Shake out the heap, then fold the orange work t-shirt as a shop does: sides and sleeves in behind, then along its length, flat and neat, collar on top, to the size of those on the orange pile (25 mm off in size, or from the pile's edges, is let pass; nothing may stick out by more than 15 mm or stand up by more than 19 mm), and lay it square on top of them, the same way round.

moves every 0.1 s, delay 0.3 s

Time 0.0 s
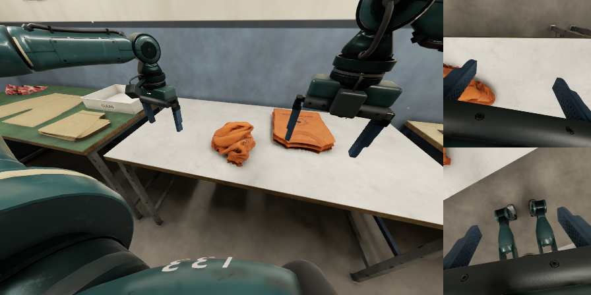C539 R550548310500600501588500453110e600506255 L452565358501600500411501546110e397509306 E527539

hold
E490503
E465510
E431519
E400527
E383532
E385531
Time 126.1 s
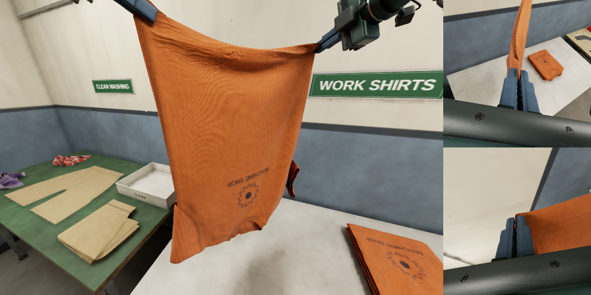C522 R570473377476534591516594469003e602503274 L471473326577547544548503412003e393511281 E500522

hold
hold
hold
hold
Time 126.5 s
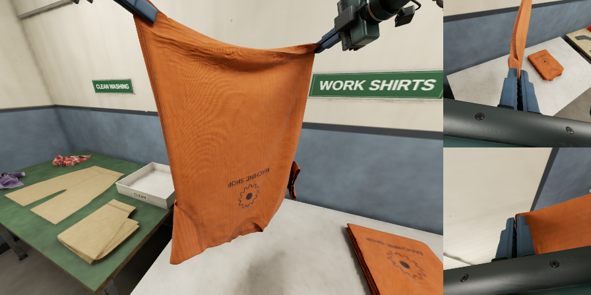C522 R570473377476534591516594469003e602503274 L471473326577547544548503412003e393511281 E500522

hold
hold
hold
hold
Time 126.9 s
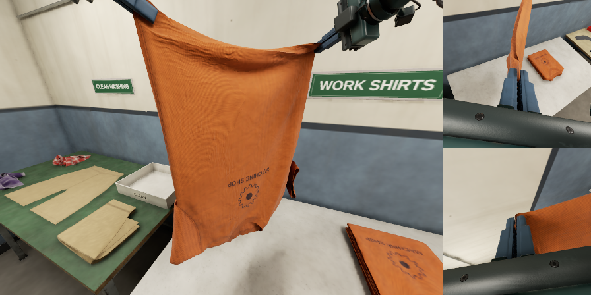C522 R570473377476534591516594469003e602503274 L471473326577547544548503412003e393511281 E500522

hold
hold
hold
hold
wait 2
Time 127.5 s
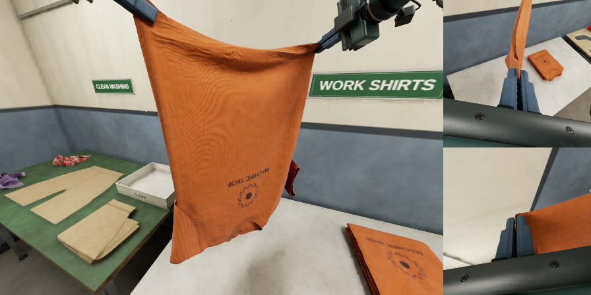C522 R570473377476534591516594469003e602503274 L471473326577547544548503412003e393511281 E500522

hold
hold
hold
hold
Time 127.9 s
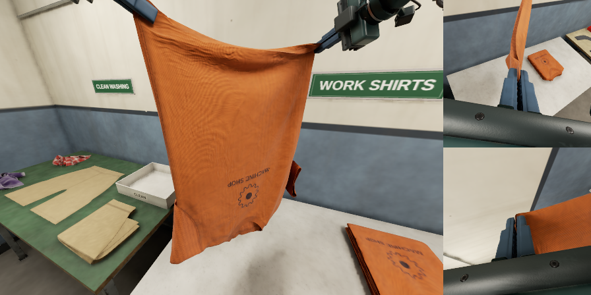C522 R570473377476534591516594469003e602503274 L471473326577547544548503412003e394511281 E500522

B500502501
B499507504
B497515509
B496523513
B495529516
B494533518
B494534519
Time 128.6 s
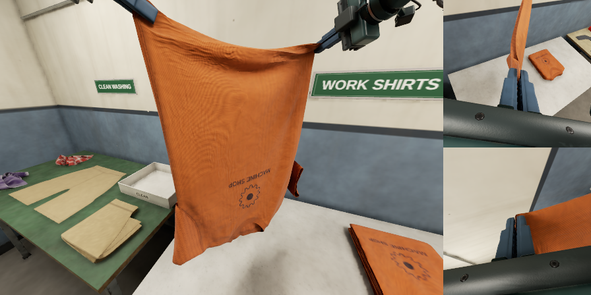C522 R570473377476534591516594469003e601503274 L471473326577547544548503413003e393511281 E500522

B495532518
B495527515
B496522512
B497515509
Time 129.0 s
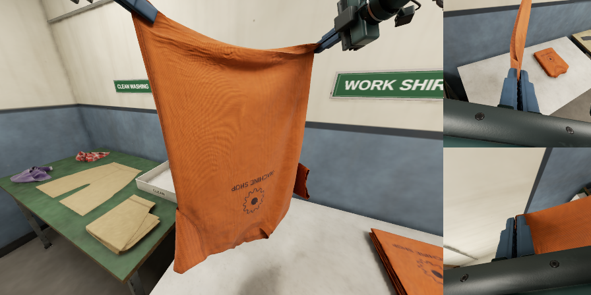C522 R570473377476534591516594469003e602503274 L471473326577547544548503413003e393511281 E500522

hold
B501502509
B504503522
B507508540
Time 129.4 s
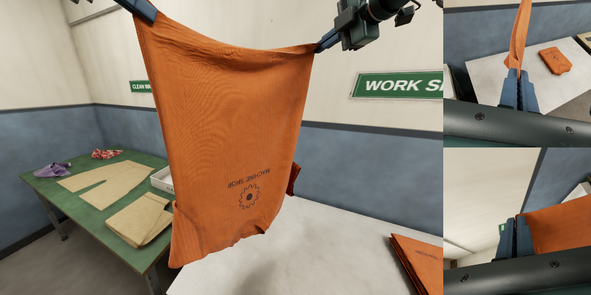C522 R570473377476534591516594469003e602503274 L471473326577546544548502412003e394511281 E500522

B509512555
B510515565
B511515570
B510515569
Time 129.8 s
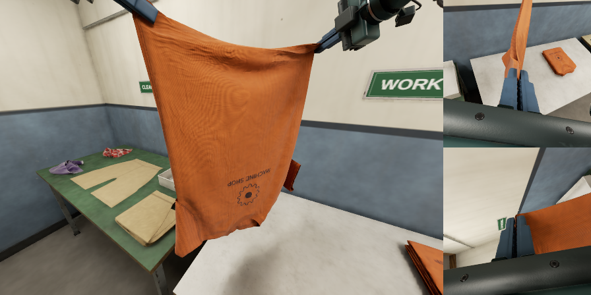C522 R570473377476534591516594469003e601504274 L471473326577547544548503412003e392511281 E500522

B509513562
B508511551
B506507536
B503504519
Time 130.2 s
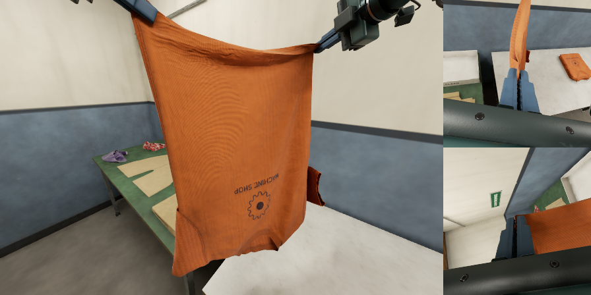C522 R570473377476534591516594469003e602503274 L471473326577547544548502413003e394511281 E500522

hold
hold
hold
hold
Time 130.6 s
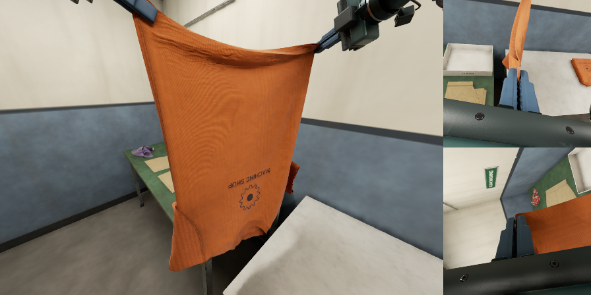C522 R570473377476534591517594469003e602503274 L471473326577546544548502412003e394511281 E500522

hold
hold
hold
hold
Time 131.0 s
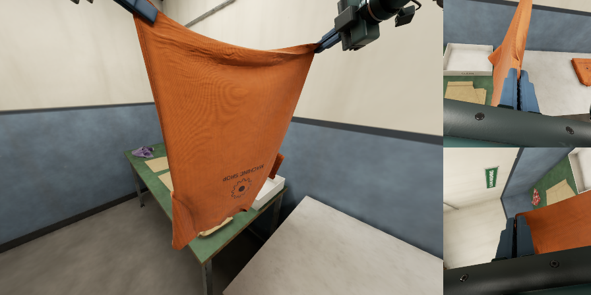C522 R570473377476534591516594469003e602503274 L471473326577547544548503412003e393511281 E500522

hold
hold
R501500500 L501500500
R503501503501500500500 L505501500
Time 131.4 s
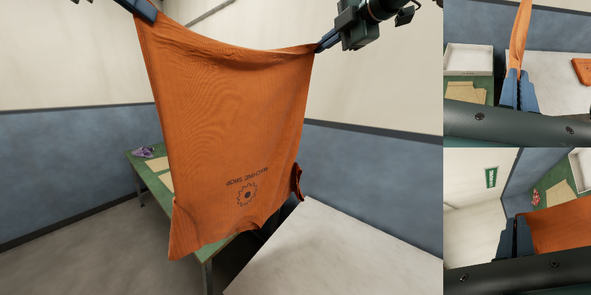C522 R570473377476534591516594469003e602503274 L471473326577547544548503412003e393511281 E500522

R507502507502501501500 L511502500499499499500
R512504512503501501500 L519503501498498499500
R515505514504501501500 L524504501497498499500
R517505516504501501500 L527505501497498499500
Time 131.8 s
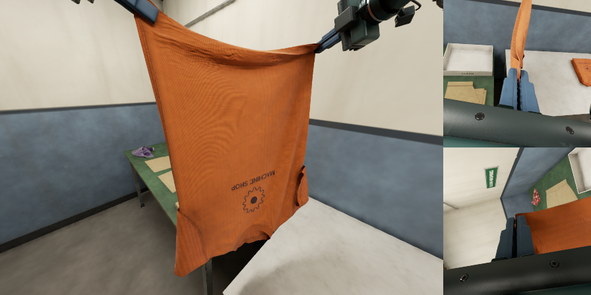C522 R570473377476534591516594470003e602504274 L471473326577546544548503413003e394511281 E500522

R516504516504502501500 L526505501498497498500
R515504516505502501500 L526505501498497498500
R515504515505502501500 L526505501497497498500
R517505516505501501500 L526505501497498499500
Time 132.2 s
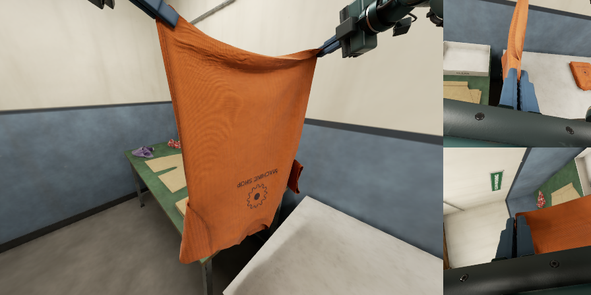C522 R576475383477529593514595474003e603506276 L480475326576547544551498414003e397509283 E500522

R517505516504501501500 L527504501498498499500
R516505516504502501500 L526504501498497498500
R515504515504502501500 L525505501497497498500
R516504515505502501500 L525505501497498498500
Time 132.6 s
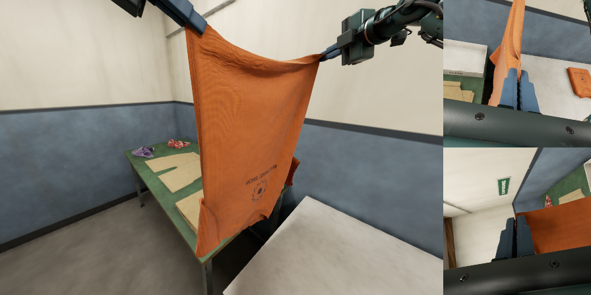C522 R583477389478523595513597479003e603510278 L491477327576547545554494416003e402507286 E500522

R517505516505501502500 L526504501498498498500
R517505516505501502500 L526505501498497499500
R516504515504502501500 L525504501497497499500
R512503513503502501500 L521503500
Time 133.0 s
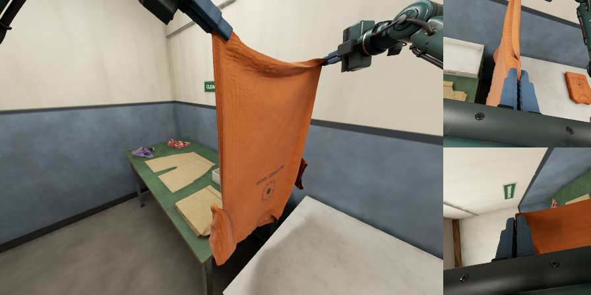C522 R589479396480517597511598485003e602513282 L502479327575547546557489418003e408505288 E500522

R509501509503501501500 L515503500499499499500
R505501505 L507501500499499499500
L502500500
hold
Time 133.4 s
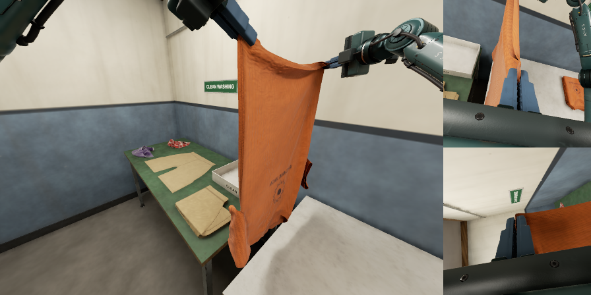C522 R596481402482512598509599490003e599515286 L512481328574548547559486421003e415502289 E500522

hold
hold
E495509
E485524
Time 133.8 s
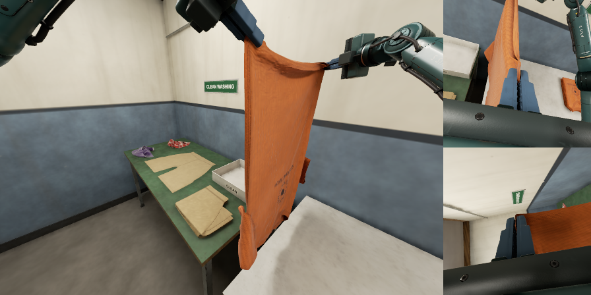C522 R597481403482510598508599491003e598516287 L514481328574547548560485422003e416502290 E500522

E478535
E480532
hold
hold
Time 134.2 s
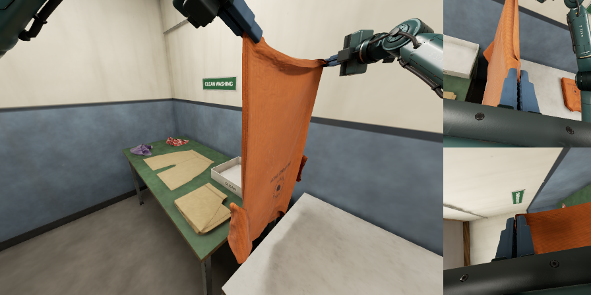C524 R594480405480510597508599491003e597515288 L513480328573547549561485423003e415501288 E499524

hold
hold
hold
hold
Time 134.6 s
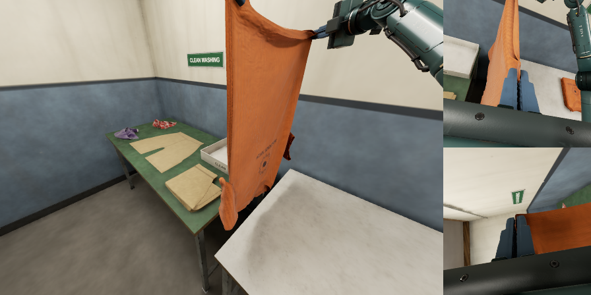C530 R582478412474510596509599492003e593512295 L506478329570547554566485427003e411499283 E495530

hold
hold
hold
hold
